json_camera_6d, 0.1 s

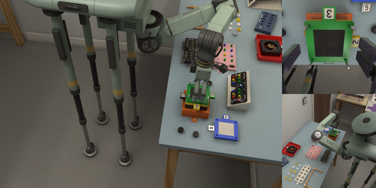R 228 -20 1197, 1 64 77, -17 76 -63, 102. Base. Camera 1025, 0 -64 -77
{"arm": {"position": [0.228, -0.020, 1.197], "rotation": [0.985, 0.128, -0.115, -0.172, 0.756, -0.632], "gripper": 0.102}, "base": [0.000, 0.000, 0.000]}

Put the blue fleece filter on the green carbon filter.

{"arm": {"position": [0.235, -0.031, 1.172], "rotation": [0.955, 0.224, -0.196, -0.297, 0.733, -0.611], "gripper": 0.102}, "base": [0.000, 0.000, 0.000]}
